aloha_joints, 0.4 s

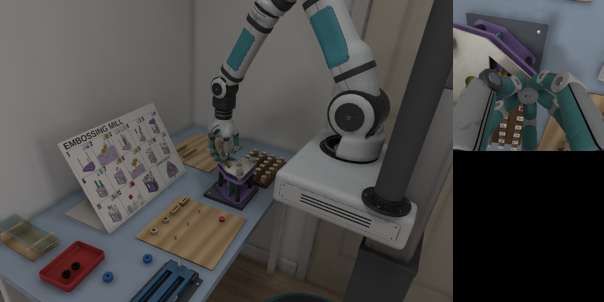R joints 6 26 125 0 29 35, 477 -46 141, -1 0 -100, 75 -66 -1, 19, tips 0 -18 146, 16 -6 147, 11 13 146, -9 15 146, -18 -4 146. Torso joints 721. Base. Camera -65 792 686, 47 -75 -46, -83 -55 5
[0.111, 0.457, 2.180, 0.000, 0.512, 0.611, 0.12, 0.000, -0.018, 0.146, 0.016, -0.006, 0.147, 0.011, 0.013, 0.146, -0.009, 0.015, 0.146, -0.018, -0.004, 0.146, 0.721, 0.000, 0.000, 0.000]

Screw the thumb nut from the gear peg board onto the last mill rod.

[0.112, 0.456, 2.182, 0.004, 0.512, 0.980, 0.03, 0.000, 0.002, 0.134, -0.009, 0.004, 0.129, -0.008, -0.007, 0.128, 0.003, -0.009, 0.128, 0.005, -0.003, 0.133, 0.721, 0.000, 0.000, 0.000]
